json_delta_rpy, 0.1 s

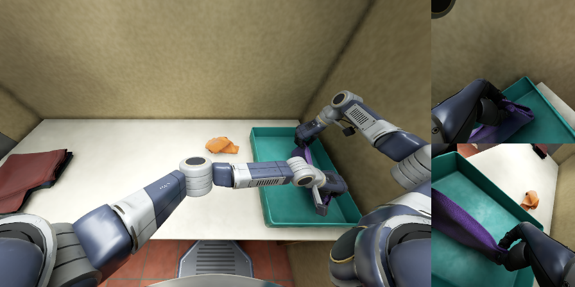R 532 -421 142, 0 -29 -96, -1 96 -29, 3, tips 16 34 124, 22 53 125, 8 52 126, -13 47 122, -27 49 110. L 298 -422 143, 0 -32 -95, -1 95 -32, 4, tips 14 -35 125, 22 -54 126, 3 -55 128, -13 -46 122, -27 -49 109. Base. Head 0 52. Camera 109 -3 693, 62 0 -79, 0 -100 0

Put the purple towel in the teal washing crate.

{"right": {"position": {"x": -0.3, "y": 2.1, "z": -3.3}, "grip": 0.01}, "left": {"position": {"x": 0.2, "y": 2.1, "z": -3.6}, "grip": 0.00}}
